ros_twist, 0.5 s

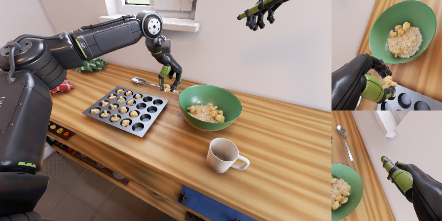R 622 -137 335, 0 -1 -100, 87 49 -1, 0, tips 64 96 80, 23 81 105, 5 84 111, -13 78 105, -32 69 91. L 549 135 144, -15 20 -97, -59 76 25, 23, tips 16 -27 124, 23 -66 125, 7 -65 125, -10 -42 56, -22 -42 51. Base. Head 15 42. Camera 104 22 438, 72 19 -67, 26 -97 0

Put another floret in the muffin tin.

right_twist: {linear: {x: 0.000, y: 0.002, z: 0.000}, angular: {x: 0.00, y: 0.00, z: 0.00}}
right_gripper: {position: 0.000}
right_thumb: {thumb_x: 0.000, thumb_y: 0.000, thumb_z: 0.000}
right_index: {index_x: 0.000, index_y: 0.000, index_z: 0.000}
right_middle: {middle_x: 0.000, middle_y: 0.000, middle_z: 0.000}
right_ring: {ring_x: 0.000, ring_y: 0.000, ring_z: 0.000}
right_little: {little_x: 0.000, little_y: 0.000, little_z: 0.000}
left_twist: {linear: {x: 0.001, y: 0.195, z: -0.098}, angular: {x: -0.29, y: -0.25, z: 0.29}}
left_gripper: {position: 0.009}
left_thumb: {thumb_x: 0.000, thumb_y: 0.000, thumb_z: 0.000}
left_index: {index_x: 0.000, index_y: 0.000, index_z: 0.000}
left_middle: {middle_x: 0.000, middle_y: 0.000, middle_z: 0.000}
left_ring: {ring_x: 0.000, ring_y: 0.000, ring_z: 0.000}
left_little: {little_x: 0.000, little_y: 0.000, little_z: 0.000}
cmd_vel: {linear: {x: 0.000, y: 0.000}, angular: {z: 0.000}}
head: {pan: 0.00, tilt: 0.00}
